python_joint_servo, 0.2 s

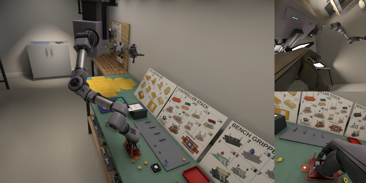R joints 9 50 67 81 -66 -35, 440 -555 53, -15 26 -95, 96 27 -8, 3, tips 12 33 124, 21 58 126, 5 45 63, -12 43 56, -28 40 51. L joints -11 53 138 158 -36 -166, 358 107 416, 74 -64 18, 66 65 -39, 96, tips 15 12 123, 26 -105 124, 5 -106 125, -16 -106 122, -40 -102 103. Torso joints 538. Base. Camera 535 -1269 727, -10 89 -44, 99 15 7
right.servo_j([0.164, 0.868, 1.175, 1.420, -1.155, -0.617])
right.gripper.move(0.003)
right.move_thumb(0.012, 0.033, 0.124)
right.move_index(0.021, 0.058, 0.126)
right.move_middle(0.005, 0.045, 0.063)
right.move_ring(-0.012, 0.043, 0.056)
right.move_little(-0.028, 0.040, 0.051)
left.servo_j([-0.193, 0.920, 2.416, 2.762, -0.633, -2.902])
left.gripper.move(0.096)
left.move_thumb(0.015, 0.012, 0.123)
left.move_index(0.026, -0.105, 0.124)
left.move_middle(0.005, -0.106, 0.125)
left.move_ring(-0.016, -0.106, 0.122)
left.move_little(-0.040, -0.102, 0.103)
torso.move(0.538)
base.move(0.000, 0.000, 0.000)

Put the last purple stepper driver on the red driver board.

right.servo_j([0.164, 0.867, 1.175, 1.420, -1.155, -0.618])
right.gripper.move(0.010)
right.move_thumb(0.014, 0.028, 0.124)
right.move_index(0.022, 0.063, 0.125)
right.move_middle(0.005, 0.044, 0.070)
right.move_ring(-0.012, 0.042, 0.061)
right.move_little(-0.027, 0.038, 0.056)
